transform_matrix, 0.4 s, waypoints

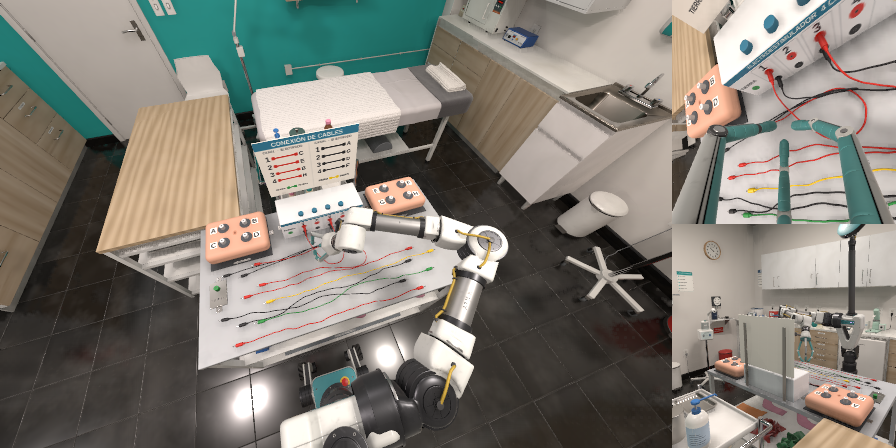R 589 -62 133, 46 34 -82, -66 -50 -57, 26, tips 0 -19 199, 17 10 200, -17 10 199. Base. Camera 151 -27 968, 53 -15 -84, -27 -96 0
matrix: 0.599 -0.658 0.456 0.589 -0.801 -0.495 0.337 -0.062 0.004 -0.567 -0.824 0.133; gripper: 0.026; thumb: 0.000 -0.019 0.199; index: 0.017 0.010 0.200; middle: -0.017 0.010 0.199
base: 0.000 0.000 0.000

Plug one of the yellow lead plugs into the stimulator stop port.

matrix: 0.914 -0.325 0.244 0.523 -0.407 -0.723 0.558 0.026 -0.005 -0.609 -0.793 0.113; gripper: 0.027; thumb: 0.000 -0.020 0.199; middle: -0.016 0.011 0.199
